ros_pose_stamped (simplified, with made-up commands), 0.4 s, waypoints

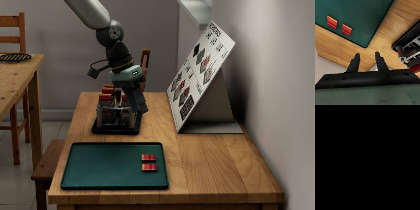R 628 -14 114, 36 -8 -93, -46 85 -25, 41. Base. Camera 600 -1338 564, 6 95 -31, 100 -5 2
pose: {position: {x: 0.6282, y: -0.0137, z: 0.1136}, orientation: {x: -0.261, y: 0.947, z: -0.087, w: 0.166}}
gripper: {position: 0.0406}
base: {forward: 0.0000, left: 0.0000, turn_left: 0.000}

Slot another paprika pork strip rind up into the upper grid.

pose: {position: {x: 0.6350, y: -0.0942, z: 0.0723}, orientation: {x: -0.103, y: 0.943, z: -0.041, w: 0.312}}
base: {forward: 0.0002, left: 0.0000, turn_left: 0.000}
